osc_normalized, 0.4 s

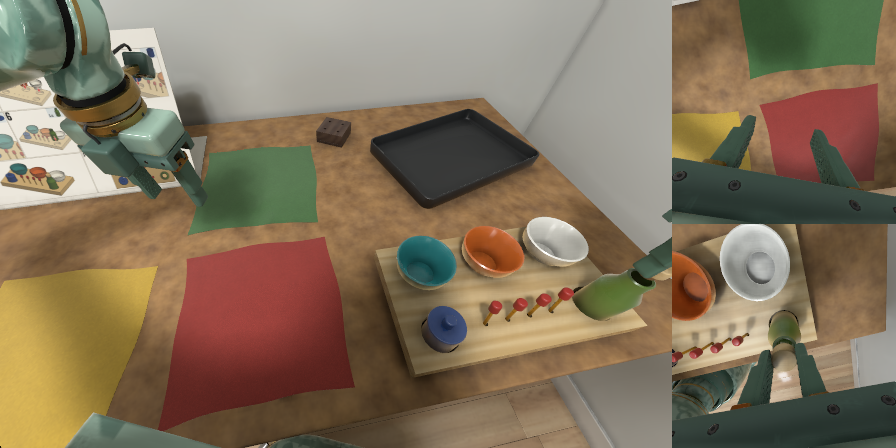R 441 -341 149, -1 -1 -100, 34 -94 0, 26. L 421 292 166, 8 -1 -100, -1 -100 1, 64. Base. Head 11 51. Camera 196 15 441, 61 12 -78, 20 -98 0

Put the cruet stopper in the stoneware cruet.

[0.003, -0.001, -0.042, 0.000, 0.000, 0.000, 1.00, 0.000, 0.000, 0.000, 0.000, 0.000, 0.000, -0.16, 0.000, 0.000, 0.000, 0.000, 0.000]
